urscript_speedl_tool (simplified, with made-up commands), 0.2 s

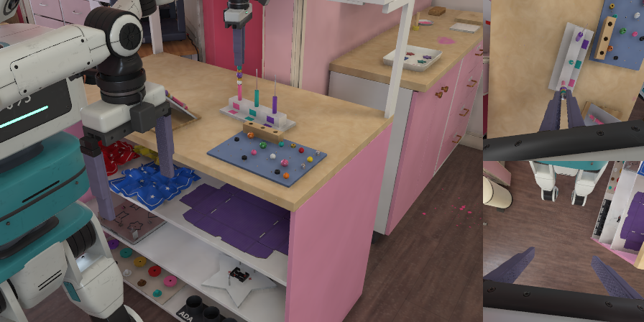R -174 430 613, 0 100 0, 55 0 84, 128. L -12 485 1397, 0 100 0, -31 0 -95, 12. Base. Camera 665, -1 52 85, 100 1 0

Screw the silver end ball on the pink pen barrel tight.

right: speedl(in_tool([0.000, 0.000, 0.000, 0.00, 0.00, 0.00]), a=5)
right: rq_move(0)
left: speedl(in_tool([0.000, 0.000, 0.000, 0.00, 0.00, 1.35]), a=5)
left: rq_move(255)
set_base([0.000, 0.000, 0.00])
